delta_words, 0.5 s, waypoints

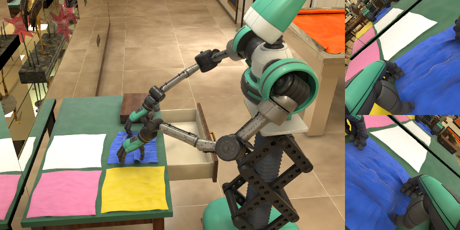R -170 991 1419, 1 100 -7, -98 0 -18, 53, tips 15 12 124, 21 82 125, 4 80 125, -12 82 121, -27 84 109. L -178 990 1230, -1 100 7, 100 1 0, 65, tips 15 -7 124, 21 -87 126, 4 -86 125, -13 -87 122, -28 -89 109. Base. Camera 1806, 0 53 85, 100 0 0

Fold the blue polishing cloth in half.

R right 2 down 9 open 1t500500500i500500500m500501500r500500500l500500500 L down 8 tipaway 0t500500500i500500500m500500500r500500500l500500500 B500500500
